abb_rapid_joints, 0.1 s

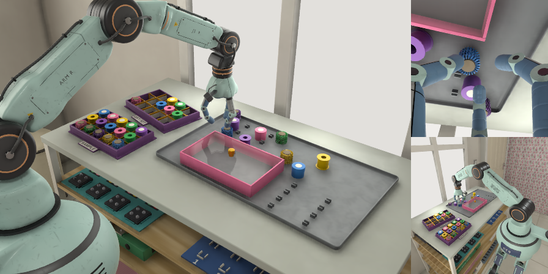R joints 97 54 64 10 63 -85, -98 -641 67, 1 0 -100, 96 -28 1, 44, tips 0 -30 147, 25 15 147, -26 15 147. Torso joints 266. Base. Camera -872 300 737, 57 -64 -52, -75 -66 -2
MoveAbsJ [97.2,54.1,64.5,10.0,63.0,-85.4], vmax, fine, tool0;
g_MoveTo 43.7;
Set_thumb [0.0,-29.7,146.8];
Set_index [25.4,15.0,146.5];
Set_middle [-26.4,15.0,147.2];
Set_torso [266.4];
Set_base [0.0,0.0,0.0];

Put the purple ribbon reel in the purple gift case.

MoveAbsJ [101.0,55.8,62.2,9.9,64.1,-80.0], vmax, fine, tool0;
Set_thumb [0.0,-29.4,146.8];
Set_index [25.5,14.6,146.4];
Set_middle [-26.5,15.0,147.1];
Set_base [-0.2,0.0,0.0];
